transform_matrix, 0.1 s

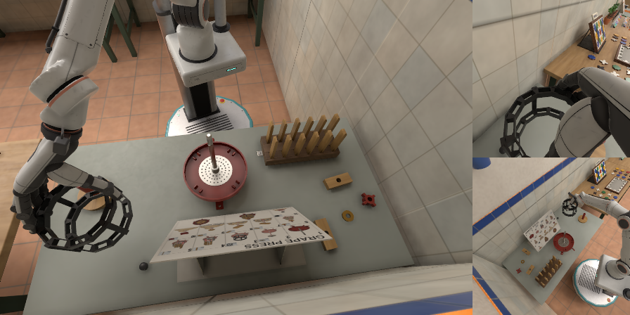R 663 -490 279, 42 3 -91, -1 -100 -3, 136, tips 23 -28 169, 30 161 171, 5 157 174, -18 149 173, -40 147 146. Base. Camera 945 -193 806, -44 19 -88, 39 92 0
matrix: 0.909 -0.014 0.417 0.663 -0.028 -0.999 0.025 -0.490 0.416 -0.035 -0.908 0.279; gripper: 0.136; thumb: 0.023 -0.028 0.169; index: 0.030 0.161 0.171; middle: 0.005 0.157 0.174; ring: -0.018 0.149 0.173; little: -0.040 0.147 0.146
base: 0.000 0.000 0.000

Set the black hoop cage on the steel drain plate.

matrix: 0.913 -0.041 0.407 0.652 -0.056 -0.998 0.023 -0.439 0.405 -0.044 -0.913 0.306; thumb: 0.020 -0.003 0.174; index: 0.029 0.130 0.179; middle: 0.006 0.140 0.177; ring: -0.017 0.145 0.174
